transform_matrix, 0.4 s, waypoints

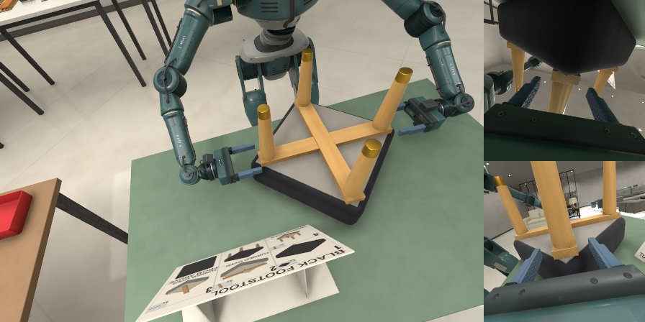R 490 -230 134, 1 100 0, 100 -1 1, 85. L 491 223 136, -1 -100 1, 100 -1 1, 85. Base. Camera 928 -276 752, -58 1 -81, 21 97 -14
right matrix: -0.009 1.000 0.005 0.490 -0.001 -0.005 1.000 -0.230 1.000 0.009 0.001 0.134; gripper: 0.085
left matrix: 0.011 1.000 -0.007 0.491 -0.012 -0.007 -1.000 0.223 -1.000 0.011 0.012 0.136; gripper: 0.085
base: 0.000 0.000 0.000

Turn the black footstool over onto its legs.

right matrix: -0.008 1.000 0.013 0.486 -0.002 -0.013 1.000 -0.192 1.000 0.008 0.002 0.125
left matrix: 0.010 1.000 -0.016 0.488 -0.012 -0.016 -1.000 0.184 -1.000 0.010 0.012 0.125
